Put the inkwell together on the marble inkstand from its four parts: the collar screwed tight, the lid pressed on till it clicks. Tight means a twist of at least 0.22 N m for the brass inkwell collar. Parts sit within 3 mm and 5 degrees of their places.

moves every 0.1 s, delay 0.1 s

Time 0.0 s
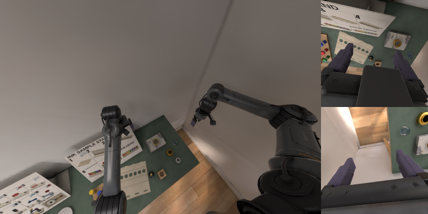C555 R569678336500600500416500446094e626594296 L444664312500600500585500553094e456636227

hold
B498504504
B492515513
B484528525
B477539535
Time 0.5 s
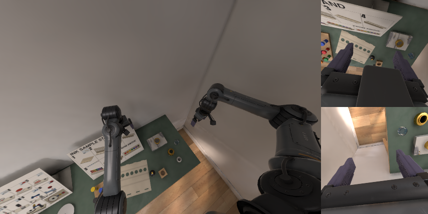C555 R565675338500600500416500446094e624592298 L441662313500600500584500554094e454634229

B473545541
B472545542
B475541538
B481532529
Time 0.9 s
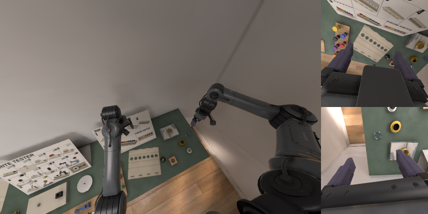C555 R562675339500600500417500445094e624591301 L439661312500600500583500555094e454633230

B488520518
hold
hold
hold
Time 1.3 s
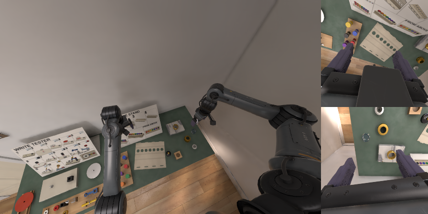C555 R567676340500600500416500446094e625592300 L443662315500600500584500554094e455634230

hold
hold
hold
R502513501500500500466e499499501
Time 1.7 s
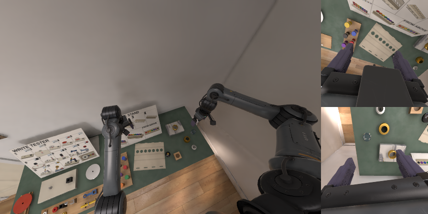C555 R567676340500600500416500446094e625592300 L443662315500600500584500554094e455634230

R504527502e498499502
R506538504e496505502
R508544505
R508548505
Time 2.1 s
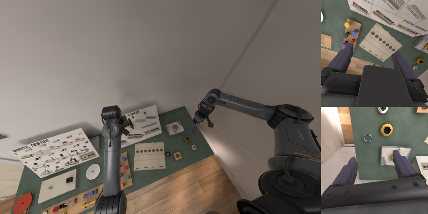C555 R569689341500600500416500446073e623593300 L443662315500600500584500554094e455634229

R508548505
R508548505
R509548505
R509548504
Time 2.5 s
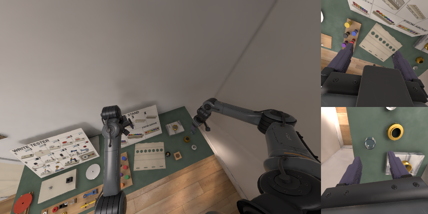C555 R572710343500600499416500446060e619603300 L443662315500600500584500554094e455634229

R508546504
R506536503
R503523503
R502511502
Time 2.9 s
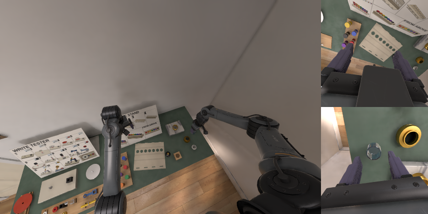C555 R575728345500600500416500446060e612613299 L442662315500600500584500554094e455634229

hold
hold
hold
R500509500
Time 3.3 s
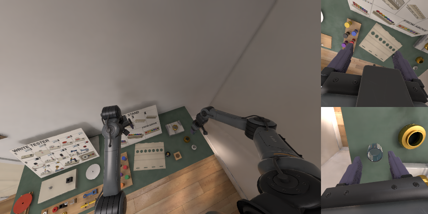C555 R576730345500600500416500446060e611614299 L443662315500600500584500554094e455634229

R500517500
R498516498
R499510500
hold
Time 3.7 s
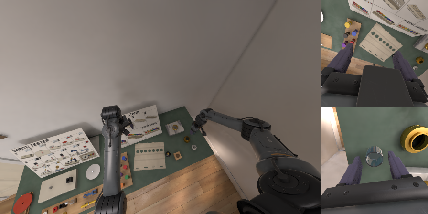C555 R575736345500600500416500446060e608617299 L443662315500600500584500554094e455634229

R501501500
R500500500
R500500500500500500474
hold
hold
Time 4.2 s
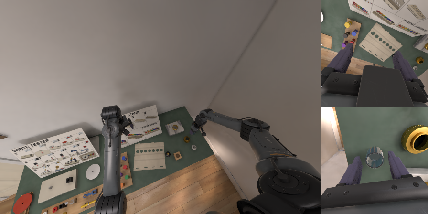C555 R576736345500600500416500446060e607618299 L443662315500600500584500554094e455634229

hold
hold
hold
hold
R500500500500500500493
R500500500500500500504
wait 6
R500487500
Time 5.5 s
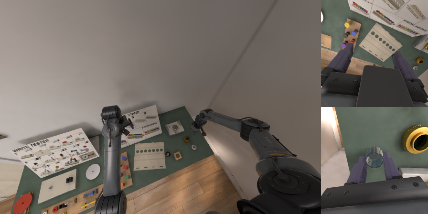C555 R576736345500600500416500446039e607618299 L443662315500600500584500554094e455634229

R498472500
R493463503
R482462504
R467474507
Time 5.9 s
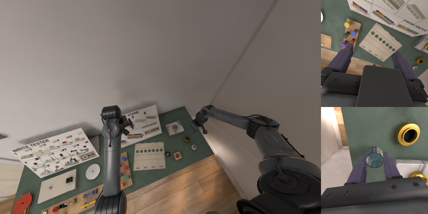C555 R573724346500600500416500446039e612613299 L443662315500600500584500554094e455634229

R455489509
R449497509
R449499510
R451499511
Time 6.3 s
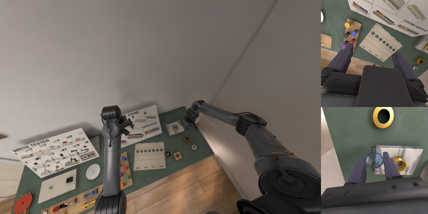C555 R553719349500600500416500446039e603615304 L442662315500600500584500554094e455634229

R453500510
R463501507
R476502504
R489502502
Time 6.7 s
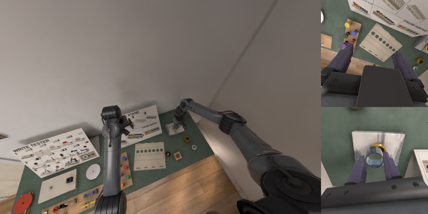C555 R535719353500600500416500446039e586619308 L442662315500600500584500554094e455634229

hold
hold
hold
hold
hold
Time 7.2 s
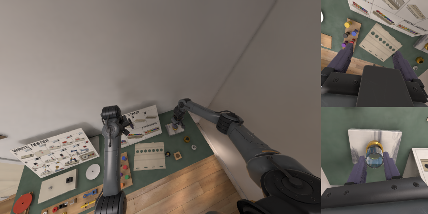C555 R533719353500600500416500446039e583620308 L442662315500600500584500554094e455634229

hold
R501500501
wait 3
R500501500
R500503500
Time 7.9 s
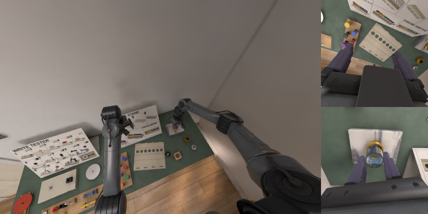C555 R534719353500600500416500446039e583620308 L443662315500600500584500554094e455634229

R499505500
R499506499
R499506500
R500506500
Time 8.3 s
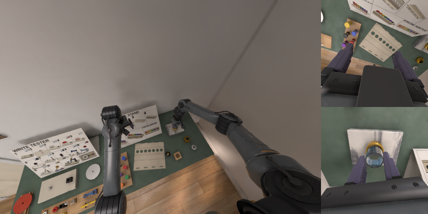C555 R533721353500600500416500446039e582620308 L443662315500600500584500554094e455634229

R500505500
R500505500
R500505500
R500505500
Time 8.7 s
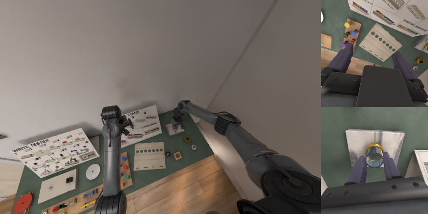C555 R533724353500600500416500446039e581621308 L443662315500600500584500554094e455634229

R500506500
R500506500
R500505500
R500505500
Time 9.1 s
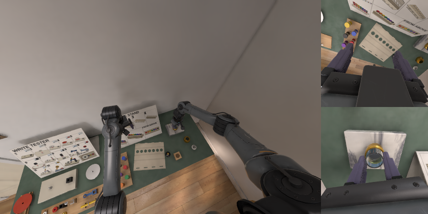C555 R533727353500600500416500446039e579622307 L443662315500600500584500554094e455634229

R500505500
R500505500500500500514
R500503500500500500513
hold
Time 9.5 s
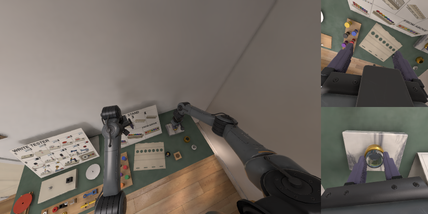C555 R533729353500600500416500446039e578623307 L443662315500600500584500554094e455634229

hold
hold
hold
hold
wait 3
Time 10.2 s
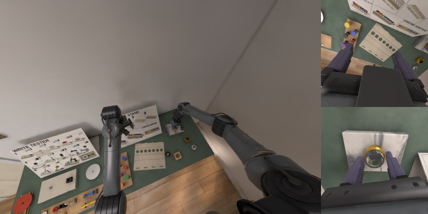C555 R533729353500600500416500446052e578623307 L443662315500600500584500554094e455634229

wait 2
R502488498
R506478494
R517482483
R526492470e544493491
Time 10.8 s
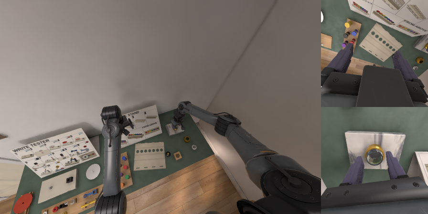C555 R535724352500600500416500446052e583621307 L443662315500600500584500554094e455634229

R532500464
R532504464
R531506464
R532507465
